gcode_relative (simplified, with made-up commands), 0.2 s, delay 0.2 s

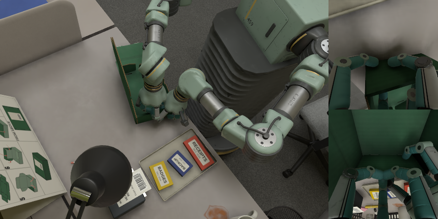R 548 108 818, 1 18 -98, -84 54 9, 0, tips 0 -7 131, 5 3 131, -6 2 131. L 495 116 768, 27 -2 -96, 87 43 24, 23, tips 0 19 133, 17 -10 133, -17 -10 133. Base. Camera 763 448 1660, -28 -36 -89, -91 39 13

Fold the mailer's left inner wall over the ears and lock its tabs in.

T1 G91 G1 X0.0 Y0.0 Z0.0 A0.0 B0.0 C0.0 S12.8
T2 G91 G1 X0.0 Y0.0 Z0.0 A0.0 B0.0 C0.0 S22.5
